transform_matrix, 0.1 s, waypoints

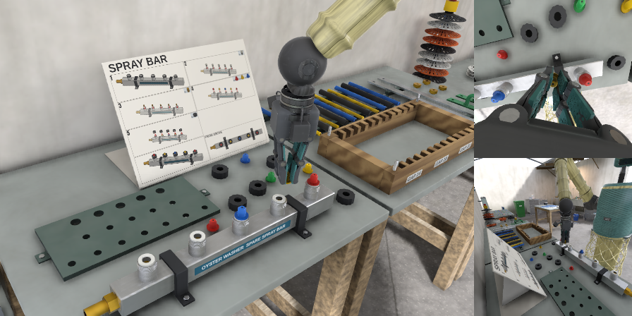R 645 -133 135, 0 0 -100, -65 -76 0, 11. Base. Camera 273 530 613, 52 -68 -52, -77 -63 6
matrix: 0.759 -0.651 -0.002 0.645 -0.651 -0.759 0.002 -0.133 -0.003 0.000 -1.000 0.135; gripper: 0.011
base: 0.000 0.000 0.000

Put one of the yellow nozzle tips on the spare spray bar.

matrix: 0.751 -0.660 -0.004 0.645 -0.660 -0.751 0.003 -0.132 -0.006 0.000 -1.000 0.135; gripper: 0.009
